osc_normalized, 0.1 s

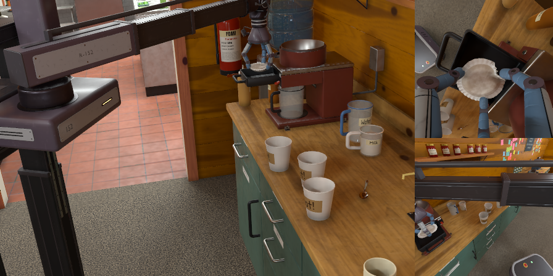R 424 843 251, 0 0 -100, 88 47 0, 70, tips 0 -47 147, 36 20 147, -36 20 147. Camera 945 -1105 837, -34 85 -40, 94 34 -8

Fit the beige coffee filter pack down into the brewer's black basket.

[0.000, 0.001, -0.064, 0.000, 0.000, 0.000, 0.06, 0.000, 0.000, 0.000, 0.000, 0.000, 0.000, 0.000, 0.000, 0.000]
